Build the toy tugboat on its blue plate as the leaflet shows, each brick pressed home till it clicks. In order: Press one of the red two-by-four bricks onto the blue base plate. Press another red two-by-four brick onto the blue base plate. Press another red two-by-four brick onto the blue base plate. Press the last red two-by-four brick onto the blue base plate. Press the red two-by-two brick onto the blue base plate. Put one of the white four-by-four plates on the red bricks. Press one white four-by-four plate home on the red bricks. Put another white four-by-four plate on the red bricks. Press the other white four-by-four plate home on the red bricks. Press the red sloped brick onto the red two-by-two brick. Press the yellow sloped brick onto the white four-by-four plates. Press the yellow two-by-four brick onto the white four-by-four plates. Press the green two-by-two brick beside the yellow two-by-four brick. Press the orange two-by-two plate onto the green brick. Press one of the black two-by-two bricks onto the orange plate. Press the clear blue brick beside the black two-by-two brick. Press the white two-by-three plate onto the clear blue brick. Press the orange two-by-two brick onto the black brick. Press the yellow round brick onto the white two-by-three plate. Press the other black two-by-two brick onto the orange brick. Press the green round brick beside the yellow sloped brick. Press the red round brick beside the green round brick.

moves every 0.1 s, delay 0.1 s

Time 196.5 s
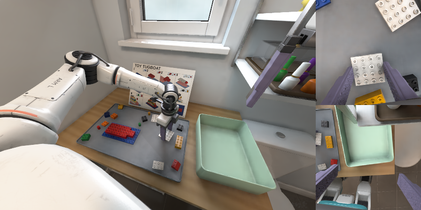C539 R571541291500600500585500448128e601487223 L512623335500600500554500584063e442531334 E531540

L449480505500494500500
L438487506499493500500e440497484
L435494507499493501500e439501478
L434497507500492501500e441506472
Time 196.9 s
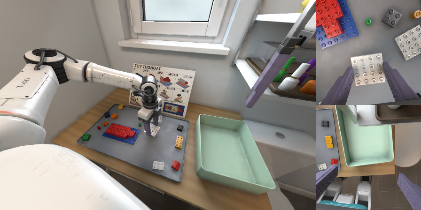C539 R571541291500600500585500448128e601487223 L486616338501600500546500589063e414529326 E531540

L434497506500492501500
L434496506500493501500
L435497506499493501500
L438498507500493501500
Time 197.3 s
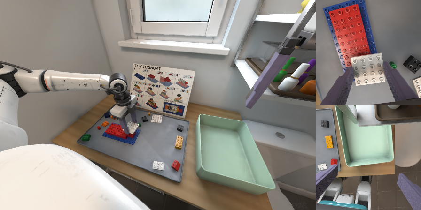C539 R571541291500600500585500448128e601488223 L458614341501600500536500593063e390535309 E531540

L442501506500493501500
L457504504500495501500
L475507503500497501500
L489505502
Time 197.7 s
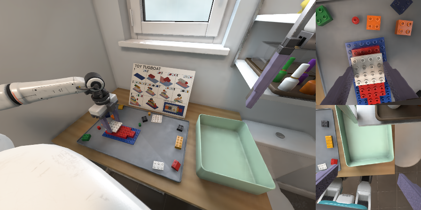C539 R571541291500600500585500448128e601487223 L439616342501600500528500596063e380541296 E531540

hold
L500500500500500501500
L500500500
hold
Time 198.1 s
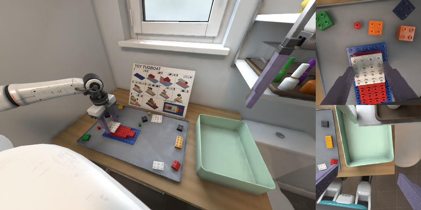C539 R571541291500600500585500448128e601487223 L438616342500600500528500596063e380541296 E531540

L500503501
L500506501
L501506501
L501504501
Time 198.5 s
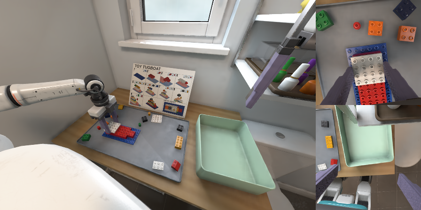C539 R571541291500600500585500448128e601487223 L438618343500600500528500596063e380541296 E531540

L500503500
L500503500
L500502500
hold
L500502500
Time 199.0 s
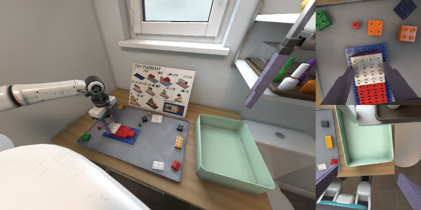C539 R571541291500600500585500448128e601487223 L438619343500600500528500596063e380541296 E531540

hold
L500500500
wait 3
L500500500500500500510
L500500500500500500509
hold
hold
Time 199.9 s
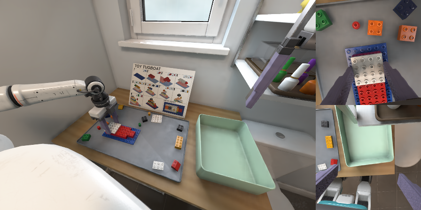C539 R571541291500600500585500448128e601487223 L438619343500600500528500596073e380541296 E531540

hold
L500495500
L500488500
L500489499
